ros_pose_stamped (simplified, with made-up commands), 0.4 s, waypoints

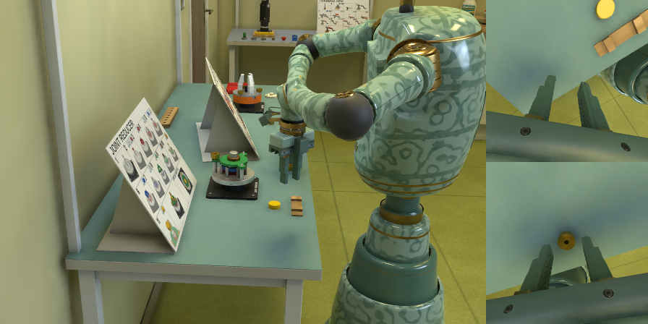R 338 -149 864, 0 -1 -100, -8 -100 1, 39. L 331 241 964, 0 -1 -100, -71 -70 0, 30. Base. Camera 307 1572 1538, 10 -92 -37, -99 -11 2
right_pose: {position: {x: 0.3379, y: -0.1491, z: 0.8644}, orientation: {x: 0.999, y: -0.040, z: 0.000, w: 0.003}}
right_gripper: {position: 0.0389}
left_pose: {position: {x: 0.3308, y: 0.2405, z: 0.9643}, orientation: {x: 0.923, y: -0.385, z: 0.003, w: 0.002}}
left_gripper: {position: 0.0305}
base: {forward: 0.0000, left: 0.0000, turn_left: 0.000}

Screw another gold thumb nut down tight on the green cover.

right_pose: {position: {x: 0.3361, y: -0.1486, z: 0.8383}, orientation: {x: 0.999, y: -0.042, z: 0.000, w: 0.003}}
left_pose: {position: {x: 0.3310, y: 0.2400, z: 0.9645}, orientation: {x: 0.923, y: -0.385, z: 0.000, w: 0.001}}
base: {forward: -0.0002, left: 0.0004, turn_left: 0.000}
